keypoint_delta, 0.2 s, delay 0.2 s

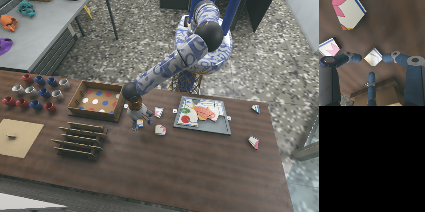R -105 717 357, 0 100 2, -96 1 -27, 52, tips 0 -34 135, 30 17 135, -29 17 135. Base. Camera 753, 0 85 53, 100 0 0

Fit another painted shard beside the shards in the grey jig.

R496509497501500498492498498t500500500i500500501m500500500 B500500500
